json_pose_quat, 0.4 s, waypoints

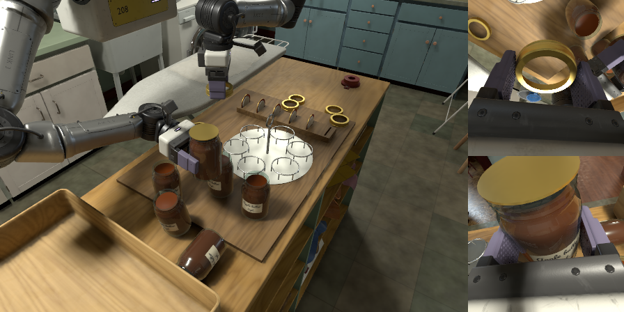R 463 -212 199, 99 -5 -15, -5 -100 0, 72. L 390 -53 287, 0 0 -100, 50 -87 0, 69. Base. Camera 837 -653 658, -43 65 -62, 83 56 0
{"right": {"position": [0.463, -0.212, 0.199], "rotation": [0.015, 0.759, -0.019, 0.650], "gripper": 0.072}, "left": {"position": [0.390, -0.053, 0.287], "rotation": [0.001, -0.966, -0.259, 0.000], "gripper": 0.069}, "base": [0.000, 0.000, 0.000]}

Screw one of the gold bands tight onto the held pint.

{"right": {"position": [0.463, -0.212, 0.201], "rotation": [0.016, 0.759, -0.019, 0.651], "gripper": 0.060}, "left": {"position": [0.450, -0.173, 0.309], "rotation": [0.000, -0.966, -0.259, -0.001], "gripper": 0.056}}
